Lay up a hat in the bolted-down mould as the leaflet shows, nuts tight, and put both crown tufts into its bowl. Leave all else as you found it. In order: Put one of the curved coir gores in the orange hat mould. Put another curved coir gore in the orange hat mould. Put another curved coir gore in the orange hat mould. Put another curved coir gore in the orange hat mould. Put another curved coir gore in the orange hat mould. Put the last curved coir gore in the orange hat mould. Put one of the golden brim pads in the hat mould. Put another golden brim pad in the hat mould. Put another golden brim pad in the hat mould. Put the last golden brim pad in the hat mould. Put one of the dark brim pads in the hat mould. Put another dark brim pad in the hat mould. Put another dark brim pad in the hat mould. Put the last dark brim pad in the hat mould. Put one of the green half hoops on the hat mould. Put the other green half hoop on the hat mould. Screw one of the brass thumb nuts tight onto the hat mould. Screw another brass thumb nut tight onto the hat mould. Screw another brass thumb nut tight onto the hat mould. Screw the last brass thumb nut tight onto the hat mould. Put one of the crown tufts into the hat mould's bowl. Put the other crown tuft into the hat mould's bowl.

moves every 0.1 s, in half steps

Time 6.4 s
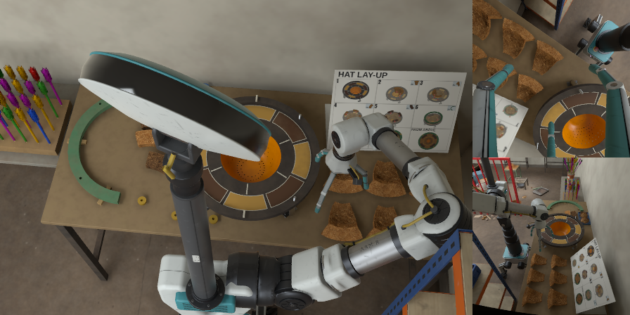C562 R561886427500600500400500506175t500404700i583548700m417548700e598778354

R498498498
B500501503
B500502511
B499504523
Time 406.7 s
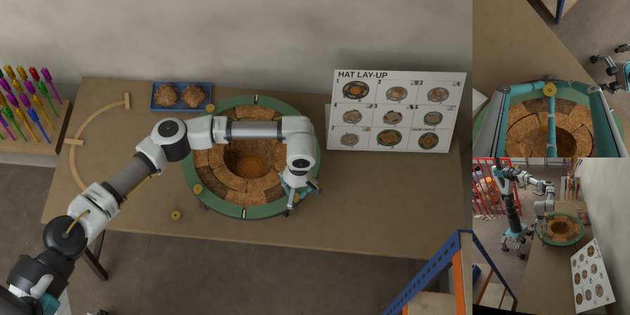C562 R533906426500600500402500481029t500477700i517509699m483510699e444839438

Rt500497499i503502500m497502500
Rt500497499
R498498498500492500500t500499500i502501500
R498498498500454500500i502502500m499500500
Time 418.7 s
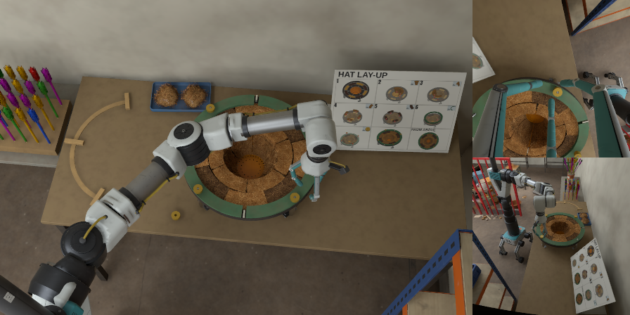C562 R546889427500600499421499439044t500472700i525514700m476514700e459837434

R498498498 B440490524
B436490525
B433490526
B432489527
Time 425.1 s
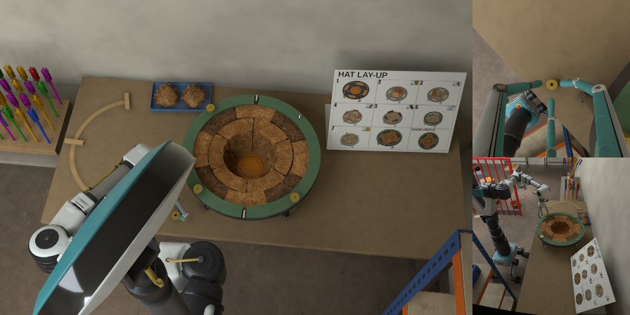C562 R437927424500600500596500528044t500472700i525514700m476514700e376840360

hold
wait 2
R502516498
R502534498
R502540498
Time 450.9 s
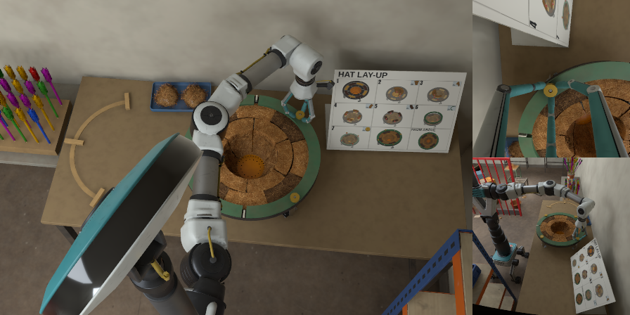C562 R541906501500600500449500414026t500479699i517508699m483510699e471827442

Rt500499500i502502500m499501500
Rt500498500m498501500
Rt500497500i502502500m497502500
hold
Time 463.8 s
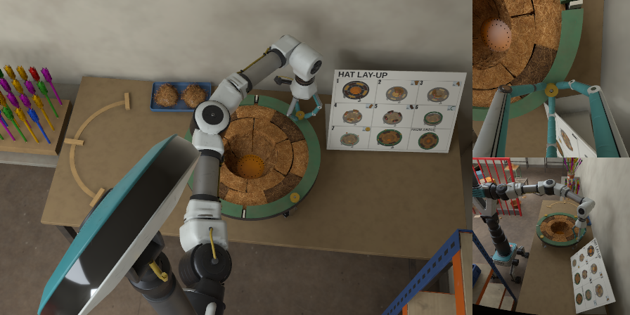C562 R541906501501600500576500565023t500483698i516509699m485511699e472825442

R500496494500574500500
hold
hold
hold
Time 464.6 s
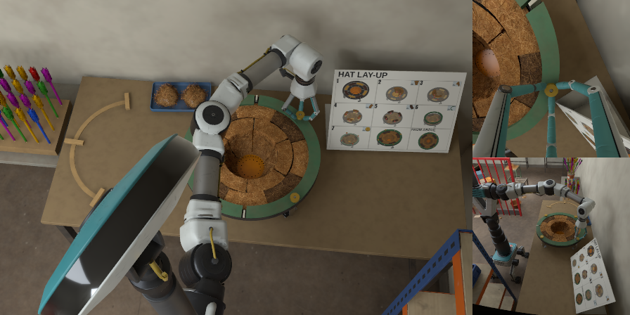C562 R541906502500600500594500535022t500483698i515509698m485510699e472825442

R502496496502580500500
R502496496502610500500
R502496496500620500500t500522492
R502496496500608500500t500519494i475487489m522481489
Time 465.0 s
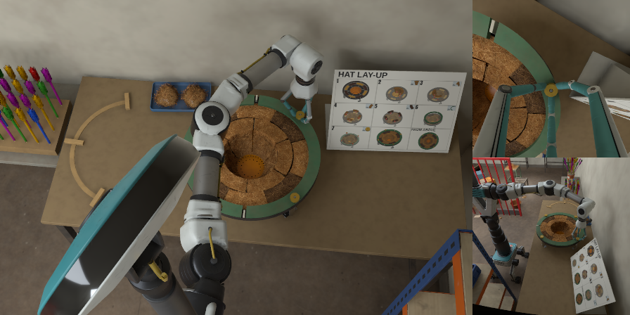C562 R541906502500600500597500475022t500482698i515509698m485510699e472826442

R502496496500592500500t500515496i480490492m517484492
R502496496500578500500t500517494i477489490m520482490
R502496498500574500500t500520493i474488489m523481489
R502496498500572500500t500523492i470487487m526479487
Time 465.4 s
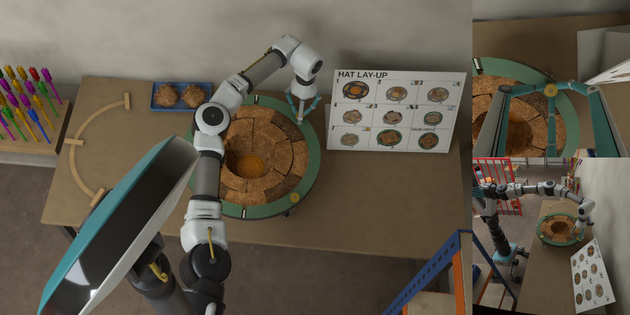C562 R541906501500600500575500433022t500482698i515507698m485510699e472827442

R504496498500572498500m525478487
R504496498500572498500m525476487
R504496498502568498500i470489487m524475487e516502501
R506496498502548500500
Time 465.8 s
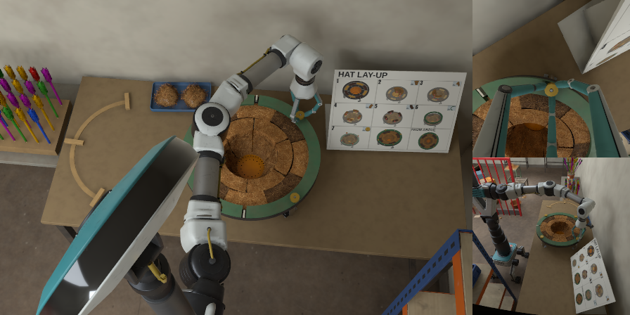C562 R541906502500600500543500410022t500483698i518506698m486508699e472828442

Ri467491487m523475487
R508496495500510500500m524479487
hold
Ri465492486
R508496495500502498500
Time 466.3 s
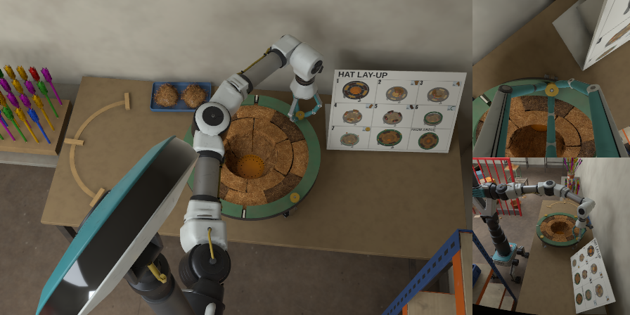C562 R541906502500600500537500407022t500483698i518506698m486508698e473827442

hold
hold
R510496495500518500500t501521492i464493486
R510496495500530500500
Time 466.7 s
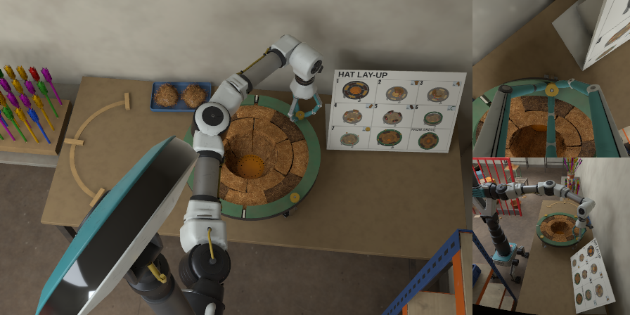C562 R541906502500600500535500406022t500483698i517506698m485508699e472827442

R512496495500528498500
Rt501521492i467496487m526477486
R503496494t501521493i469498488
hold
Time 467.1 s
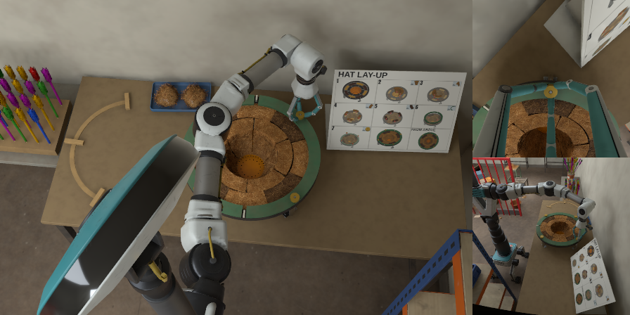C562 R542906502501600499523499403021t500484698i514504698m482510699e473827443

R503496494502502500500t501520493i469500488m528476486
hold
hold
Rt501520493i468501488m527475486
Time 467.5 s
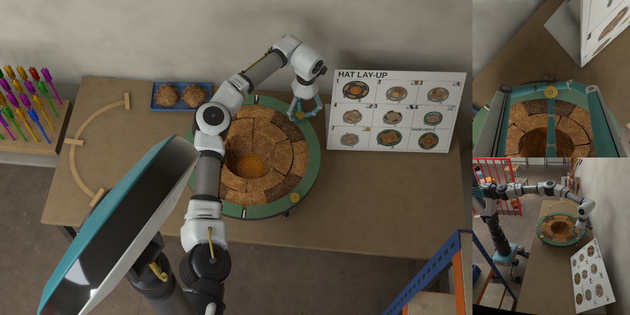C562 R542906502500600500523500403021t500484698i513505698m482510699e473827442

Rt500510497i485497495m514487494
Rt500499500i500499500m501500500
Ri501501500m499500500
Rt500499500i501502500m499500500
Rt500499500i501502500m499501500
Rt500499500i502502500m499501500
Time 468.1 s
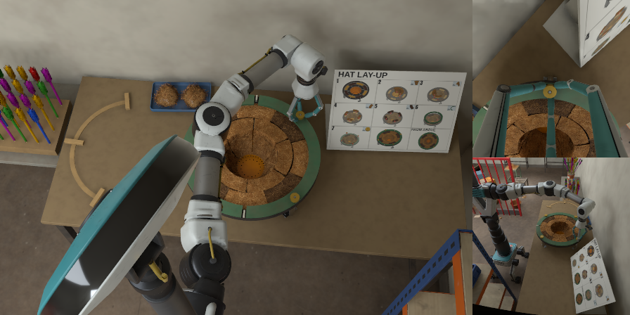C562 R542906502501600500522500403027t500480698i515506698m480511699e473827442

Rt500498500i503502500m498502500
Rm498501500
Ri502501500m499500500
Rt500498501i503503501
R498498496500480500500t500497501i503504501
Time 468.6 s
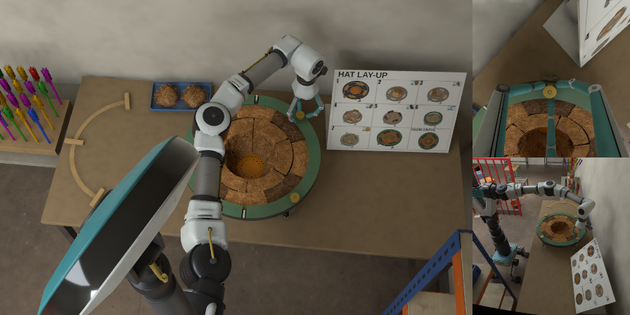C562 R542906502501600500522500403032t500478699i519508698m478512699e473827442

R498498496500444500500i503504501
R496498494498410500500t500498500
R496496494498392500500
R496496496500406500500t500505500i495498500m505498500
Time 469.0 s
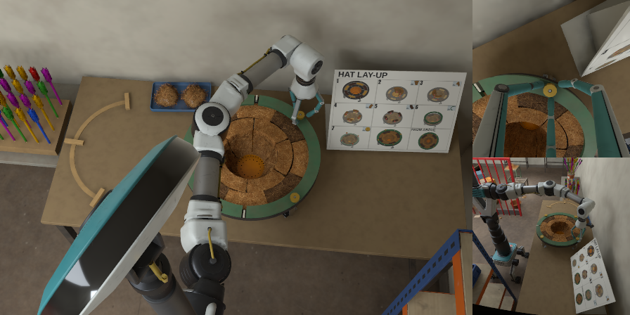C562 R542906501501600500561499420037t500475699i522512699m478512699e472827442

R498496496500438500500t500511500i491496500m510495500
Rt500503499i495498499m505498499
R500498496500490500500t500506498i490494497m510495497
Rt500512496i485490494m514492494
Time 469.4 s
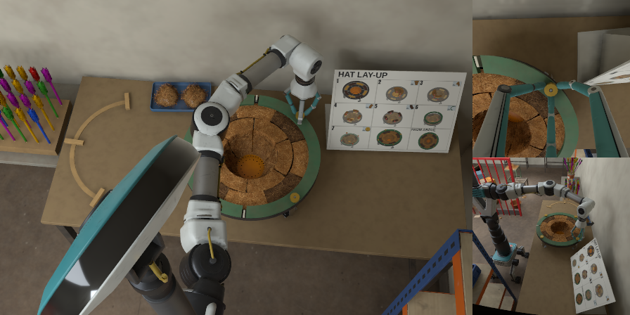C562 R541906501501600500580499440025t500480699i516510699m484509699e472827442

Rt500513496i485490494m514492494
Rt500510497i488491495m511494496
Rt500511497i487489495m512493496
Rt500511496i486489494m513492495
hold
Rt500518494i478484490m521487491
Rt500522492i474481487m526485488
R500496496500510500500i474480487
R502496498500530500500m526485488
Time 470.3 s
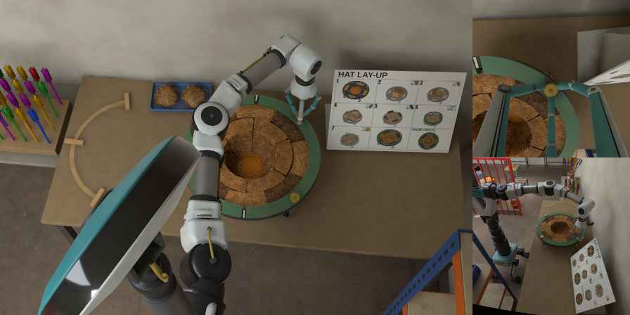C562 R541906501501600500578499437022t500482698i515510698m486509698e471827443

R502496498500548500500
R502496498500558500500t500518494i478483490m521486491
R504496498500562500500t500520493i474483488m522483489
R504496498502564500500t500522493i471484487m522480489e520502500
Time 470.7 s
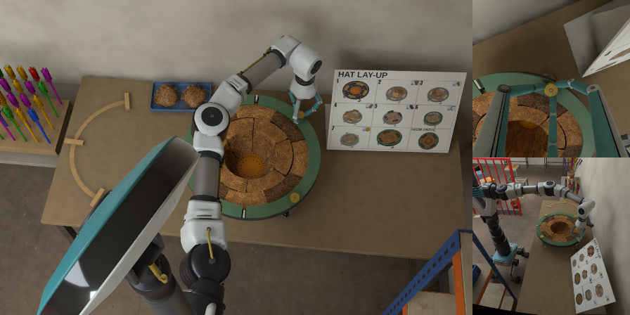C562 R541906501500600499553499415022t500482698i517505698m489512698e472828443

R506496498502552500500t500522492i470487487m520478489
R506496498502534500500i469489487m518476489
Ri467491487m516473489
Rt500521493i467492487m514472489
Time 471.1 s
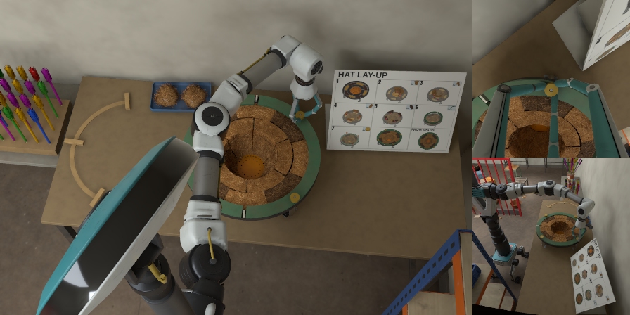C562 R541906501500600500537500407023t500482698i518504698m491514698e472827442

Ri467493487m514470489
Ri467494487m513469489
R506496498500504500500m513468488
R508496497500514500500t501522492i467495487m513467488
R504496498500528500500t501523492i472498490m517466487
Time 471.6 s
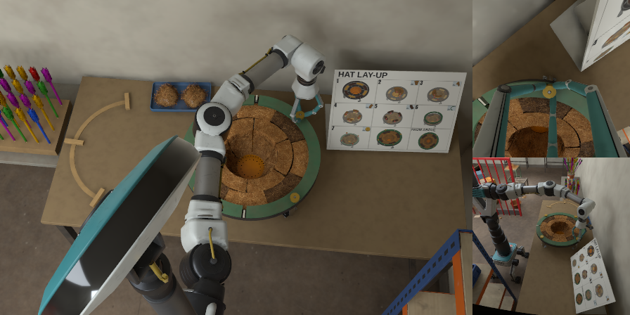C562 R543906502500600500534500406020t500481698i512502697m486513698e473827443

R500496496500538500500t501523492i475500491
R498496496500538500500i476501491m518465486
R498496496500528500500
Ri476503492
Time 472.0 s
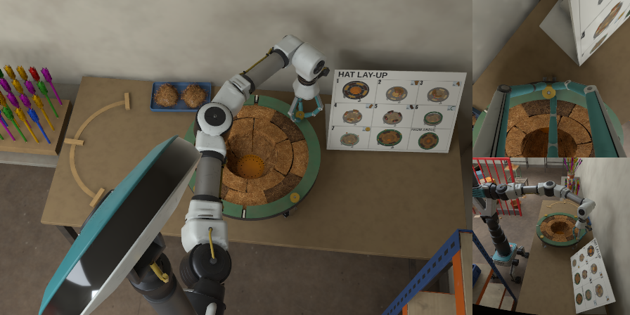C562 R543906501500600499516499401019t500482698i510501697m487514698e474828443

hold
R498496498502504500500i476505492
hold
hold
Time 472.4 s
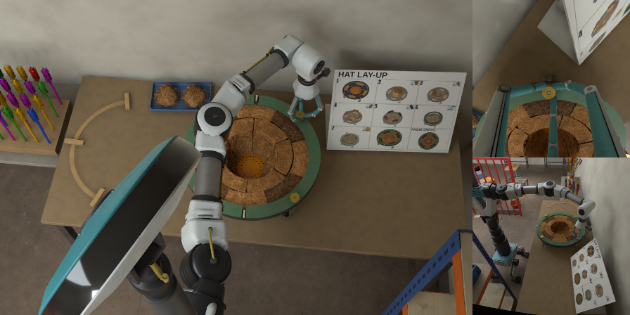C562 R543906501500600500513500401019t500482698i510502697m487514698e473828443

Rt500512496i490500496m512484494
Rt500499500i500499500m501500500
Ri501500500m499500500
R498496496t500498500i500501500m497499500
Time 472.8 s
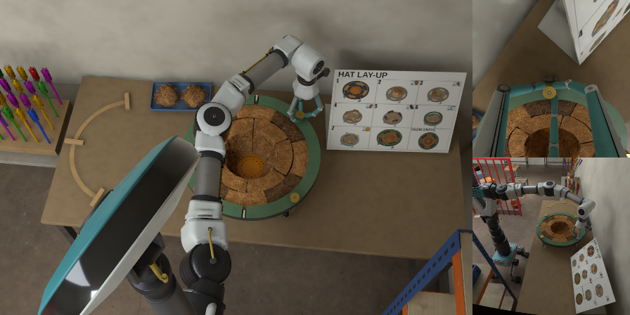C562 R543906501500600500513500401023t500480698i513502697m487517699e473828443

Rt500498500i500501500m497499500
Rt500497500i501502500m496499500
Ri501502499m496499500
Rt500501500i501502499
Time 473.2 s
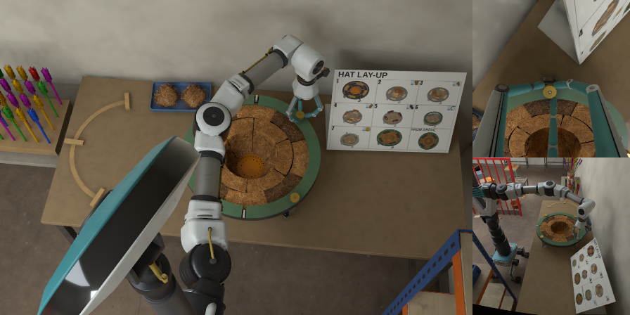C562 R542906502500600500512500401028t500477698i515504697m482516699e473827442

Rt500501500m499500500
Rt500501500
R500498496500476500500t500499500i502502501
R498498496500436500500t500498501i505505502m498498501
R496498496500398500500t500497501i506506502m497498500
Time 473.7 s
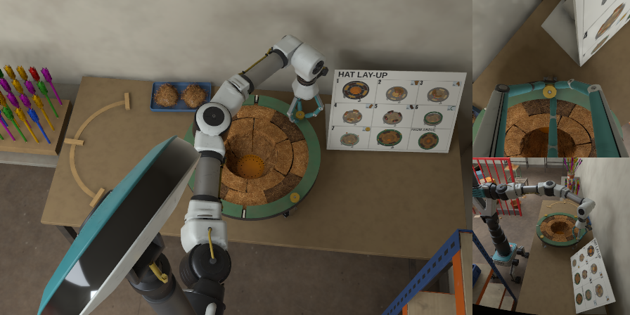C562 R542906501500600500525500403031t500477698i517507697m481516699e473827442

R494496497500378500500i505505502m497498501
R494496495500394500500t500504500i497500501m503495500
R496496496500430500500t500510501i492497501m508493501
R500498496t500503500i496499499m504497499
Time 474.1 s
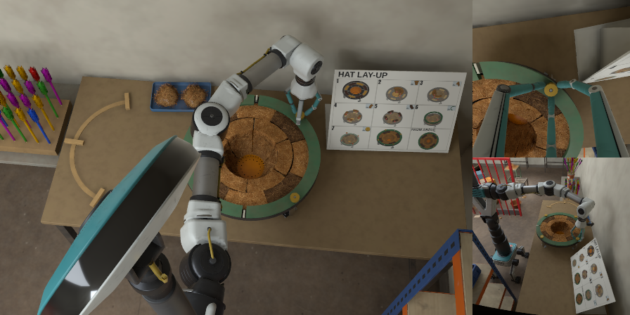C562 R541906501500600500576500435027t500480699i518510700m483510700e471827442

Rt500506498i491495497m508495497
Rt500510496i486490494m513493494
hold
Rt500507498i491492497m509496497
R500496496
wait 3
R498494494
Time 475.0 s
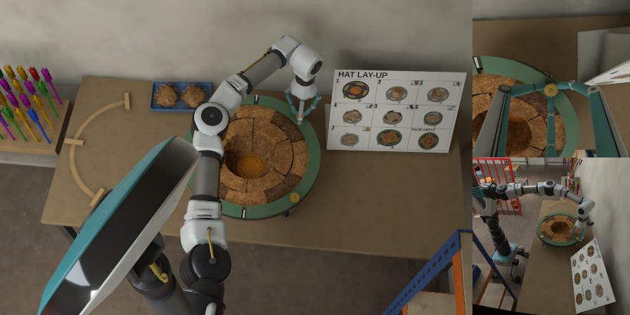C562 R541906501500600500579500439024t500481699i516510699m484509699e472827443

hold
Rt500508497i490491496m509495497
R500496496t500510497i488490495m511494497
Rt500511496i486488494m512493496
Rt500512496i485488493m513493495
Rt500514495i482486492m517491493
Rt500521492i474481487m525486488
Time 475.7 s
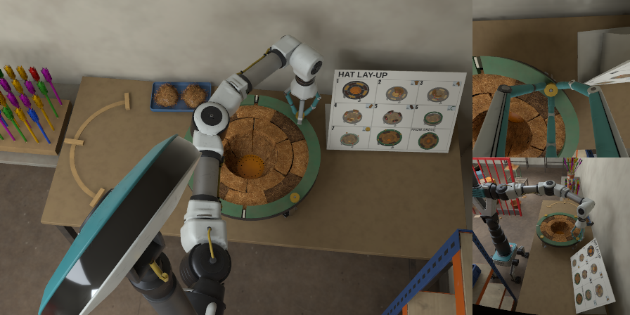C562 R541906501500600500579500439023t500482698i516509699m485509699e471827443

R500494496500502500500t500522492i473481487m526485488
R500494496500520500500i473480487e520500500
R500494496500540500500
R502494496500554500500
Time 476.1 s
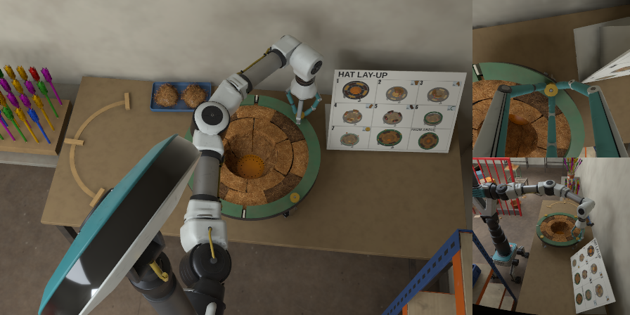C562 R541906501500600500570500428022t500482698i516508699m487510698e472826442

R502494498500560500500t500515495i481486491m516488493
R504494498500562500500t500516495i478487491m515486493
R504494498500560500500t500518493i474488489m516482491
R504494498500542500500t500521493i470488488m518478490
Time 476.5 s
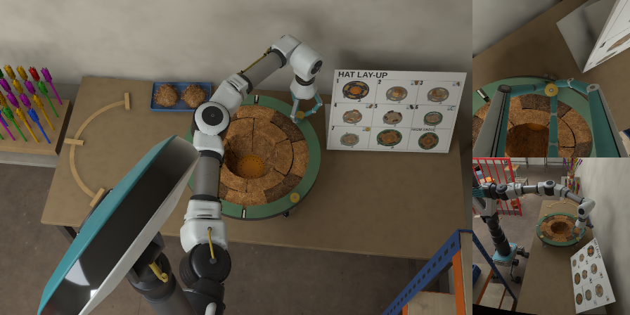C562 R541906501500600499541500409023t500482698i518504698m490514698e472827442

Rt500522492i468489487m518475489
Ri467491487m516473489
R506494498502504498500i466492486m514472489
Ri466493486m514470489
